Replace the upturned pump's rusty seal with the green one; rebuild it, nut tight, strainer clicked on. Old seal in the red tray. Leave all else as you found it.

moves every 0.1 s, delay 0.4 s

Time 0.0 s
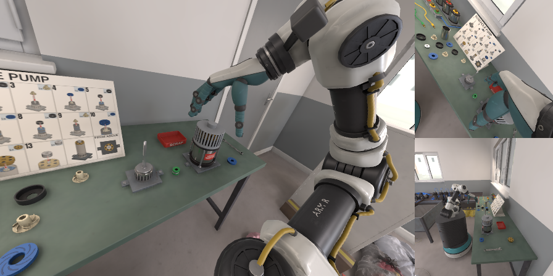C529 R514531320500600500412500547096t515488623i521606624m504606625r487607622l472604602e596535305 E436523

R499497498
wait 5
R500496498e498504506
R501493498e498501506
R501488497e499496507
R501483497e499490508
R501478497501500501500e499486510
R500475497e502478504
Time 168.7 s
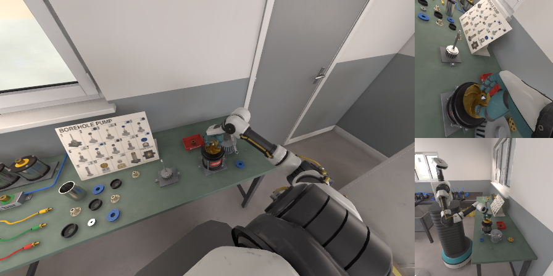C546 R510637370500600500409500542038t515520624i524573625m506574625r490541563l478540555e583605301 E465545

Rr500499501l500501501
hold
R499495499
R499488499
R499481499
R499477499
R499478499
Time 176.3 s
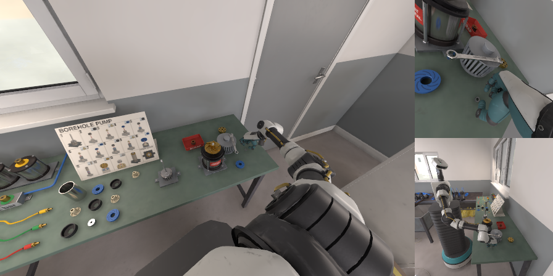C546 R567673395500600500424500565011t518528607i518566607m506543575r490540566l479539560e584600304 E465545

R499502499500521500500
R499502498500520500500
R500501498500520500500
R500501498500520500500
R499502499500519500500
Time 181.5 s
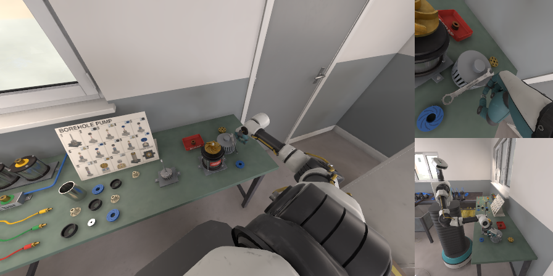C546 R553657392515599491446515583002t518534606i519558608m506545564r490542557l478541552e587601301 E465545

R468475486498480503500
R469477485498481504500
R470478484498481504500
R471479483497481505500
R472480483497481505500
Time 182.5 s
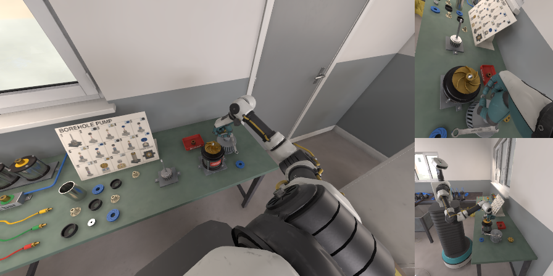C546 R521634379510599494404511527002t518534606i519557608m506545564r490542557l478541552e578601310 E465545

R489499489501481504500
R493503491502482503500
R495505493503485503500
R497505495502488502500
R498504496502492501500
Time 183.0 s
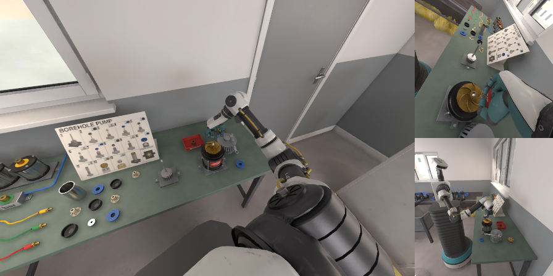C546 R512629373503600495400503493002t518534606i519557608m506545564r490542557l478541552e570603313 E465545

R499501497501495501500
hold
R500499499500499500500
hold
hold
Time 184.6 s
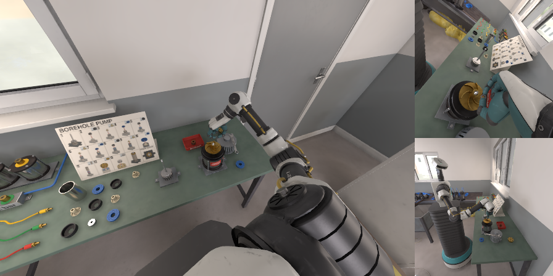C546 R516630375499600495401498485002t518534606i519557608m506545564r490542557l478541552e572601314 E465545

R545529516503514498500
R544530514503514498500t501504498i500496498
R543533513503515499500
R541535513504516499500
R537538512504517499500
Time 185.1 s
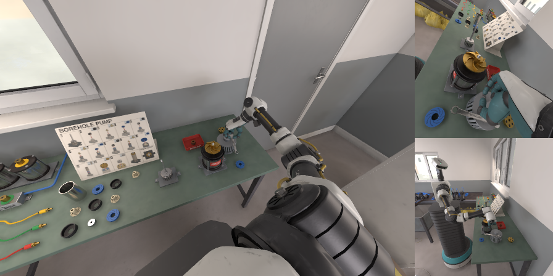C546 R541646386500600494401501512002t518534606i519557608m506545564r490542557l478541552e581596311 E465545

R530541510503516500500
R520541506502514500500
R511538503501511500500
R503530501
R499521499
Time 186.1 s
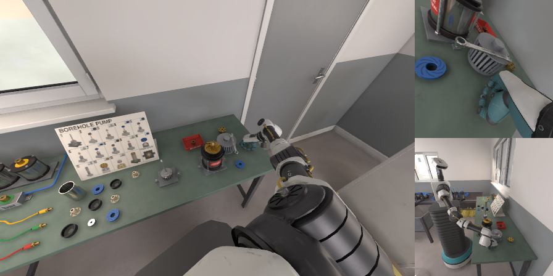C546 R567680395499600500413500549002t518534606i518557608m506545564r490542557l478541552e570601315 E465545

Rt500499500i500501500
Rt500496501i499503500
Rt500494501i499505500
Rt499493502i499508501m500499504r500499504l501498502
Rt499494501i499508501m500499507l501498503
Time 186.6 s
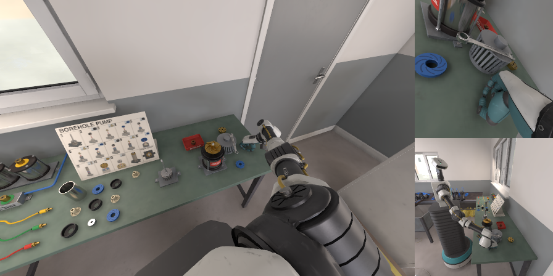C546 R567682396500600500413500549002t519534606i519558608m506545564r490542557l478541552e567600318 E465545

Rt499495501i499507501m500499507l501498503
Rt499496500i499505501m500500505r500500502l501499503
Rt499498501m500500504r500499505l500500504
Rt500502500i500498500m500500501r500499504
Rt500505499i500496499m500500497r500500499l500501499
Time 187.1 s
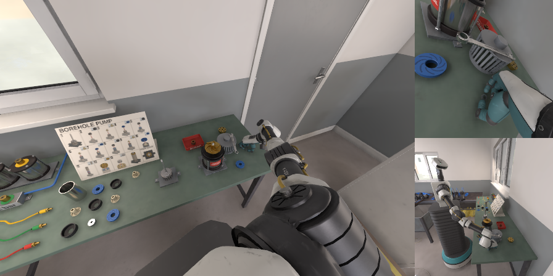C546 R567682396500600500413500549011t518528606i518565607m506543568r490541560l479540554e566600318 E465545

hold
Ri500497500m500500497
R499492497i500498500m500500497r500500497l501501498
R499483497m500500497l501501498
R499476497t500498501i499502501m500500505r500501503l500499503
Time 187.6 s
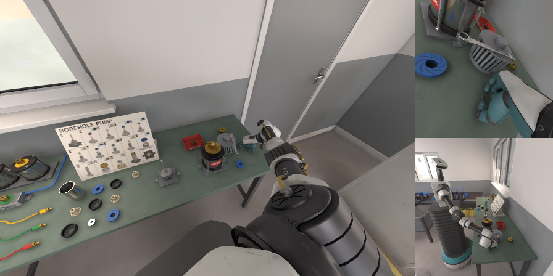C546 R567682396500600500413500549012t517528606i518566607m506543572r490540564l479539558e566600318 E465545

R499475497l501498503
R498480497t500498501l500499503
R498487498r500500502l500500502
Rr500499501
hold
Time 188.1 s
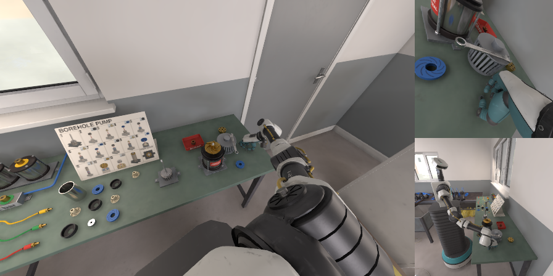C546 R567678395500600500413500549008t517530605i518563607m506543569r490541561l479540556e573601313 E465545

Rr500499501
hold
hold
hold
hold
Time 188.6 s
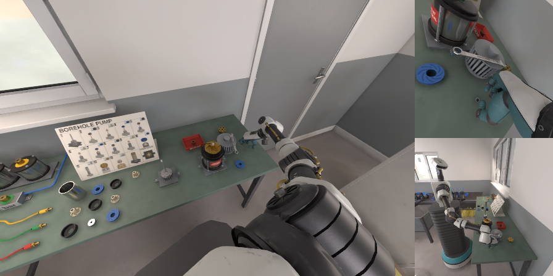C546 R567673395500600500413500549011t517529606i517565607m506543574r490541565l479539560e577600311 E465545

R499497497
hold
hold
R499497498
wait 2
R501507500500502500500
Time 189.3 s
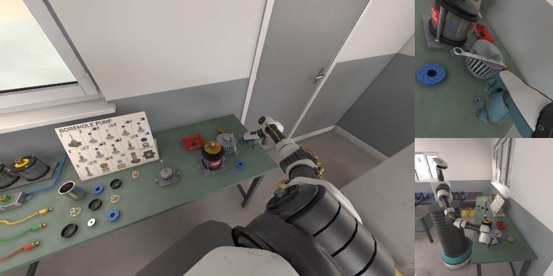C546 R567673395500600500413500549011t517529606i517565607m506543574r490540566l479539560e578600310 E465545

R503516501500503500500
R501520501
R499516500
R498511498
R499505497
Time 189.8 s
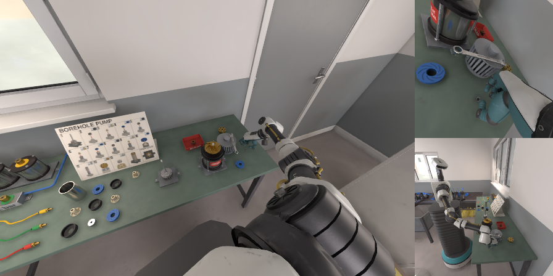C546 R567675395500600500414500551011t517529606i517565607m506543574r490540566l479539560e577600311 E465545

R499500497
hold
hold
Ri500501501
Rt500505500i500496501
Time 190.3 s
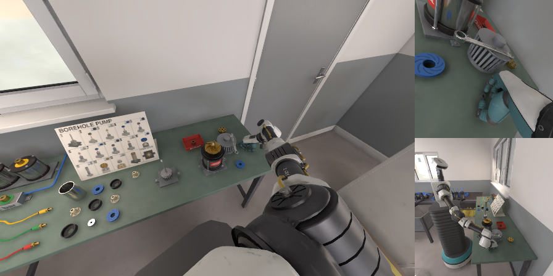C546 R568682396500600500414500551011t517529606i518565607m506543574r490540566l479539560e567600317 E465545

hold
Ri500495500
Ri500495500
Rt500501500i500495500
Rt500498500i500496500
Rt500499499i500499499r500500499
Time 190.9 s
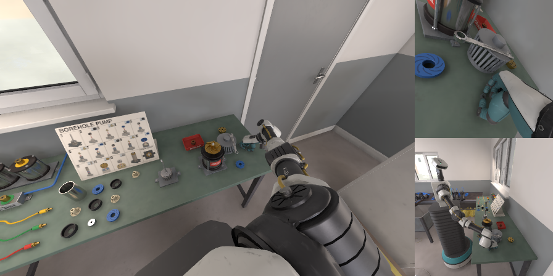C546 R568682396500600500414500551005t517533606i518562608m506543574r490540566l479539560e567600318 E465545

Rt501503498i501499498m500500497r500500497l501500498
Ri500499499l501500497
Rt501504499i500498500m500500497r500500497
R499497497i500497500m500500497r500500497l501500497
Rm500500497r500500497
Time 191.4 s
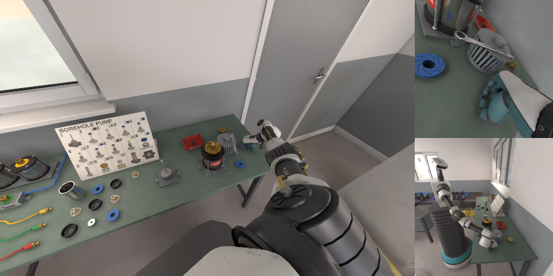C546 R568682396500600500414500551004t517532606i518558607m506543574r490540566l479539560e567600318 E465545

R499498497t500503499i501496499m500500497r500500497l500500498
Rm500500497r500501497l500501498
hold
Ri500497499
Rt500501500i500499500m500500501r500500501l500499501
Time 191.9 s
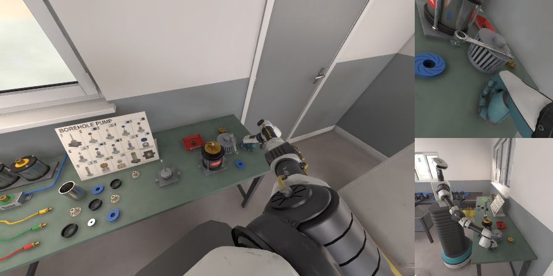C546 R568682396500600500414500551002t518534606i518558607m507543568r490540560l479539555e567600318 E465545

Rt500499500i500501500r500499501
Rt500496500i500503500
Rt500495501i499504500
Rt500497500
Rt500498500i500503501
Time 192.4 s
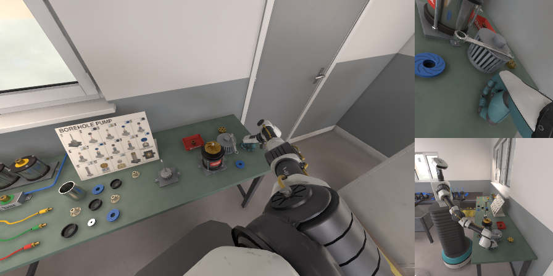C546 R568682396500600500414500551002t518534606i519558607m507543567r490540560l479539554e567600318 E465545

hold
Ri500502501
R498498496i500502501
R497498495t500504500i500497501m500500507r500500506l500500505
Ri500496501
Rt500504501
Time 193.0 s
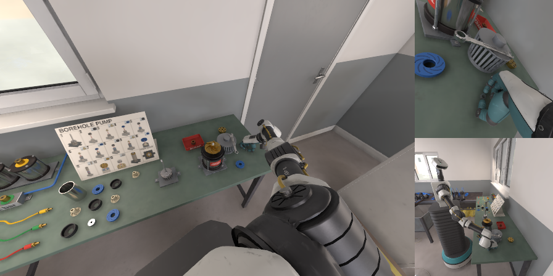C546 R568682396500600500414500551008t518529606i519562607m507543567r491540560l479539554e567600318 E465545

Rt499503500i500496500
Rt500499500i500499500
Rt500501499i500498499m500500499
Rt501502498i501497498m500500497r500500497l501500497
hold
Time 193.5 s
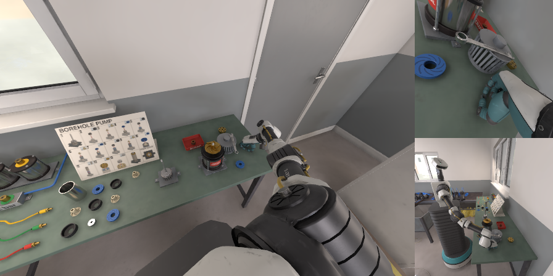C546 R567682396500600500414500551003t518533607i518559608m507543574r491540566l478539559e568601316 E465545

Rt500503499i500496499m500500497r500500497
Ri500496499m500500497r500500497l501501497
Rm500500497
Rm500500497r500500497l500500498
Rm500500497r499501498l500501498
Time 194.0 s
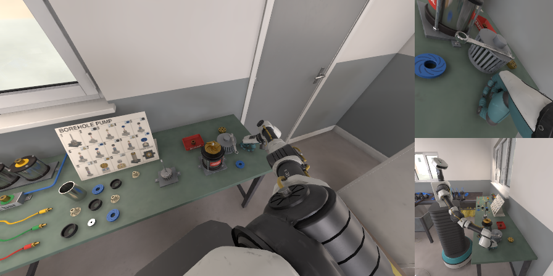C546 R568682396500600500414500551002t518534606i519558607m507543571r491540563l479539557e568601316 E465545

hold
R500496497m500501498r499501499l500501499
R500491497
R499486498m500501499r500501499l500501499
R498482498500499499500
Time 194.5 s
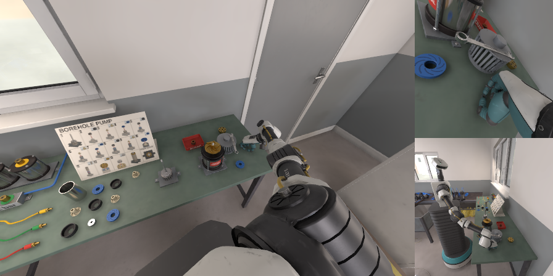C546 R568682396500600500414500551002t518534606i518558607m507543567r490540559l479540553e568601316 E465545

R495475498500496499500
R490465498500492498500
R482457498500488498500
R472454497500485497500
R462455497501484498500
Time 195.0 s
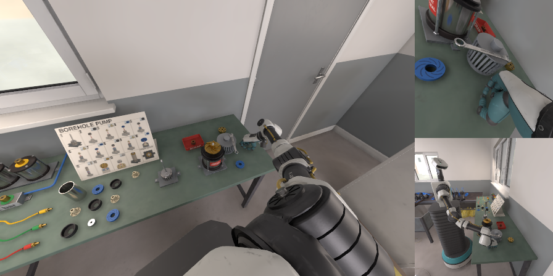C546 R567676395501600499413501549003t518534606i518558608m507545565r490541558l478542552e574601312 E465545

R455459498502484500500
R451465497502485502500
R449468495502484504500
R449470491501483505500
R451471486500482506500
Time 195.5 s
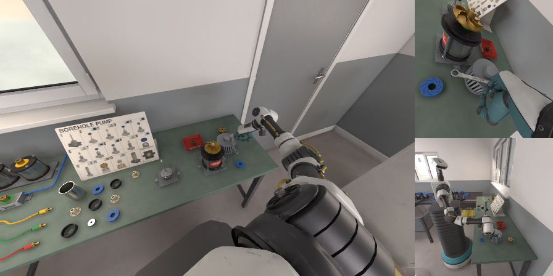C546 R552655395504600502404504527003t518534606i518558608m507545565r490541558l478542552e578598312 E465545

R454470480498483506500
R457468475498484505500
R460468469498485503500
R464471462498484501500
R472480462498484498500
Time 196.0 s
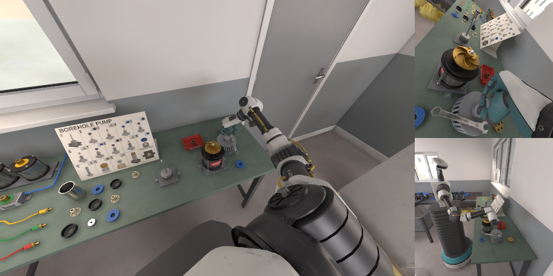C546 R530642392496600504400496500003t518534606i518558608m507545565r490541558l478542552e572600315 E465545

R481492468499485496500
R490501478500488496500
R495505486501490496500
R498505492501493497500
R499503495
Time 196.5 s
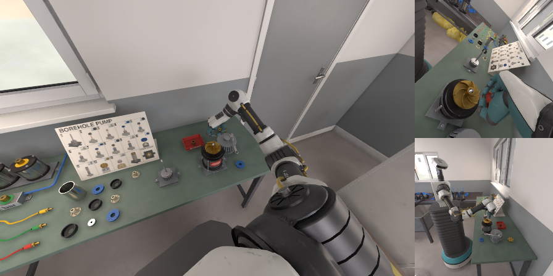C546 R512629376495600499404495473003t518534606i518558608m507545565r490541558l478542552e567602316 E465545

R500501497500499499500
hold
hold
R499498499
hold
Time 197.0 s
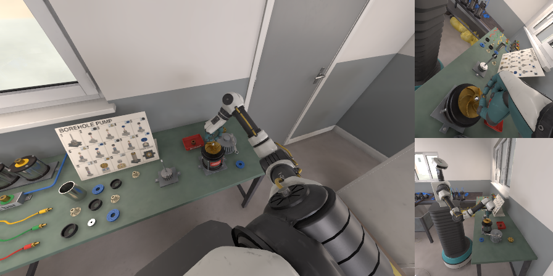C546 R510632371500600500408500461003t518534606i518558608m507545565r490541558l478542552e563606315 E465545

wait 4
R500499499
hold
hold
hold
R499505499
R499511498
R499512498
R500508498
R500505499
R500503499
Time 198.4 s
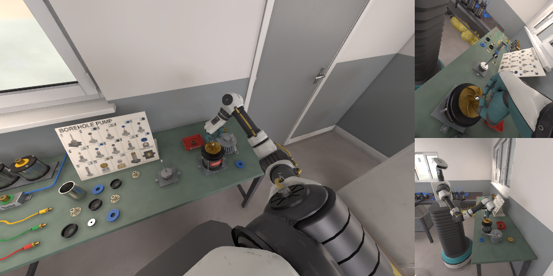C546 R510634371500600500408500461003t518534606i518558608m507545565r490541558l478542552e562607314 E465545

R500501499
R500501499
hold
hold
hold
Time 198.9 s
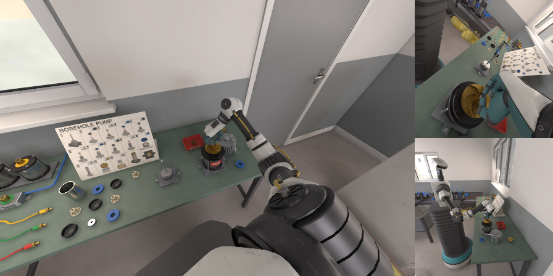C546 R510637371500600500408500461002t518534606i518558608m507545565r490541558l478542552e562608314 E465545

R501500499500522500500t500507497i502491495m500500501l500499501
R502500499500544500500t501513493i503486491
R503499499500553500500t502517490i504482488m500500499r500501499l501500500
R502498498500550500500t502516492l500501499
R501498498500548501500t502516492m500500498
R501498498500548501500r500501499l500500499
R501498498501548500500t503516491
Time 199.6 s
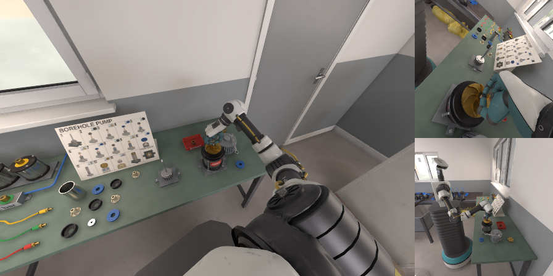C546 R511638371501600500401501488001t517535605i519557607m507545566r490541558l478541553e571607309 E465545

R501498498501549500500m500500499
R501498498501551500500
R501499499500552500500
R500499498500552500500
R500499498500553499500t501510495i502488494
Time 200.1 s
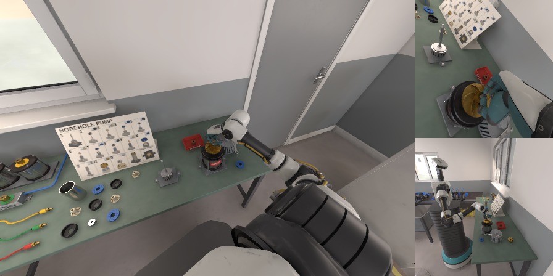C546 R511638371501600500431501572000t517536605i518558608m507545563r490543556l478541551e577614295 E465545

R500499498500556499500t500502499i500498499
R499498498500541499500t500499500i500502500
R500499499501499499500t500497500i500504500
R502499500501462499500t500494500i499506499m500500502r500499501l500499501
R503498500501447499500t500494501m500499506r500498504l500499504
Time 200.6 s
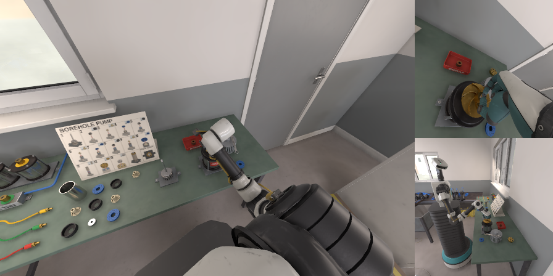C546 R512638370499600499516501599001t518535606i518557608m507545563r490543556l478541551e537632287 E465545

R500497500500446500500r500499504l500499503
R497498499500447501500t500500501m500500506r500499503l501499506
R496498499500447501500m499500506r500498504l501499504
R496498499500448501500l501499504
R497497499500450501500r500499503
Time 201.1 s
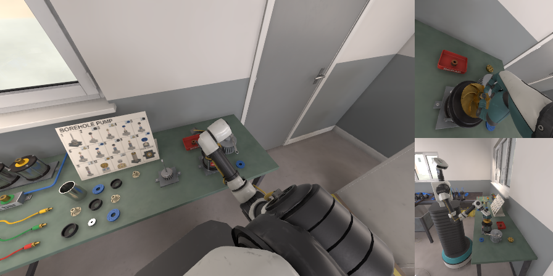C546 R512638371501600500498500600010t518529606i518564607m507544565r490542558l478540553e549630288 E465545

R497497500500451502500m500500501r500500502
R498497501500452502500
R498497501500452501500t500502500i500498501m500500501r500501502
R497497500500449501500t500505500i501496501
R496497499500447501500i501495500
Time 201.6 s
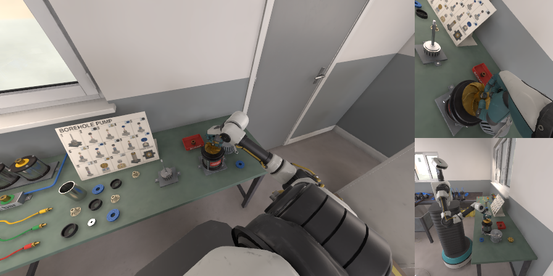C546 R511638370502600500416501554010t518529607i518565607m506543573r490539564l479539559e582606300 E465545

R497498499500471501500i501494500
R499498499500513500500i500499500
R503499498500543499500t500498499i500499499
R503498497500550500500t501505496i501493495m500500498r500500498l500501499
R501498498500549500500t502512492i503485491m500500497r500500497l500500497
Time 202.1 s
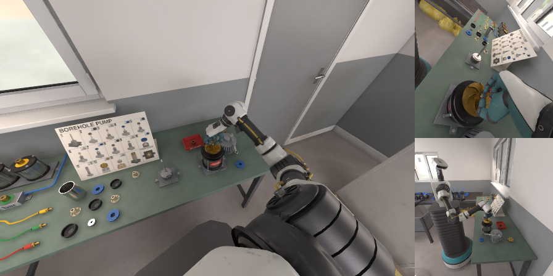C546 R510638371500600500402500479005t518533607i518562608m506543574r490540566l479539559e568607310 E465545

R500498499500548500500t502516491i504482489m500500497l501500497
R500498499501548500500t501513493m500500497r500500497l501500497
R500498499501549500500t501515492i504482490m500500497r500500497
R500498499501550500500m500500497l500500498
R500498499501551500500m500500497r500500497l500500498
